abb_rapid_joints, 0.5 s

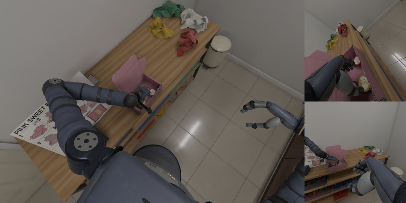R joints 34 42 -3 105 103 -92 7, 457 -201 1199, -35 58 -73, 73 66 18, 40, tips 15 19 124, 21 74 125, 4 75 126, -12 75 122, -27 77 110. L joints 56 70 -92 131 19 -67 73, 412 272 933, -2 15 -99, -100 7 3, 64, tips 14 -7 124, 21 -85 125, 4 -86 125, -12 -86 121, -27 -88 110. Torso joints 808. Base. Camera 164 33 1749, 29 21 -93, 49 -87 -4
T_ROB_R: MoveAbsJ [34.3,41.5,-3.2,104.8,102.7,-91.6,7.2], vmax, fine, tool0;
T_ROB_R: g_MoveTo 40.2;
T_ROB_R: Set_thumb [15.1,19.3,124.2];
T_ROB_R: Set_index [20.9,74.5,125.5];
T_ROB_R: Set_middle [3.9,74.5,125.6];
T_ROB_R: Set_ring [-12.4,75.2,121.7];
T_ROB_R: Set_little [-27.1,76.8,109.6];
T_ROB_L: MoveAbsJ [55.8,69.7,-92.2,130.8,19.4,-66.6,73.2], vmax, fine, tool0;
T_ROB_L: g_MoveTo 63.8;
T_ROB_L: Set_thumb [14.5,-6.9,124.3];
T_ROB_L: Set_index [21.0,-85.3,125.5];
T_ROB_L: Set_middle [3.5,-86.2,125.5];
T_ROB_L: Set_ring [-12.2,-85.8,121.3];
T_ROB_L: Set_little [-27.1,-88.0,109.5];
Set_torso [807.9];
Set_base [0.0,0.0,0.0];

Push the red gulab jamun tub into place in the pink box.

T_ROB_R: MoveAbsJ [34.4,41.5,-3.2,104.8,102.8,-91.6,7.3], vmax, fine, tool0;
T_ROB_R: g_MoveTo 40.7;
T_ROB_R: Set_thumb [15.0,19.7,124.3];
T_ROB_R: Set_index [20.9,74.7,125.6];
T_ROB_R: Set_little [-27.1,76.9,109.6];
T_ROB_L: MoveAbsJ [54.3,64.8,-89.1,119.2,12.3,-54.4,78.8], vmax, fine, tool0;
T_ROB_L: g_MoveTo 63.0;
T_ROB_L: Set_thumb [14.5,-8.0,124.3];
T_ROB_L: Set_index [20.9,-85.2,125.5];
T_ROB_L: Set_middle [3.5,-86.4,125.5];
T_ROB_L: Set_ring [-12.1,-85.6,121.2];
Set_base [0.2,0.0,0.0];
